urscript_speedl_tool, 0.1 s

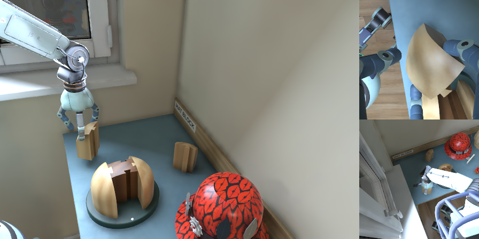R -270 542 683, -1 100 1, 99 1 -13, 67, tips 0 -34 145, 42 18 146, -40 17 146. Base. Camera 685, 5 57 82, 100 -9 0

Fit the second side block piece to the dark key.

speedl(in_tool([-0.026, 0.105, -0.235, 0.00, 0.00, -0.80]), a=5)
rq_move(162)
set_thumb([0.000, 0.000, 0.000])
set_index([0.000, 0.000, 0.000])
set_middle([0.000, 0.000, 0.000])
set_base([0.000, 0.000, 0.00])
